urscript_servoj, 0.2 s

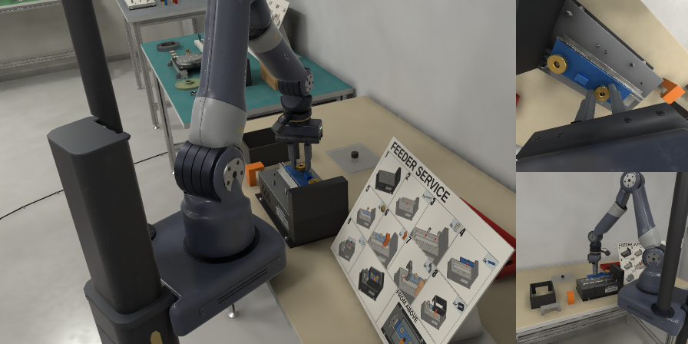R joints -15 28 111 0 41 166, 392 90 975, 0 0 -100, -49 87 0, 27. Torso joints 582. Base. Camera -449 -792 1629, 54 69 -48, 75 -66 -10
servoj([-0.2665, 0.4922, 1.9340, -0.0027, 0.7165, 2.8975])
rq_move(193)
set_torso([0.582])
set_base([0.000, 0.000, 0.0000])

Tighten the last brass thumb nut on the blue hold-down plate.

servoj([-0.2689, 0.4910, 1.9332, -0.0022, 0.7179, 2.8962])
rq_move(255)
set_base([0.000, 0.000, 0.0003])
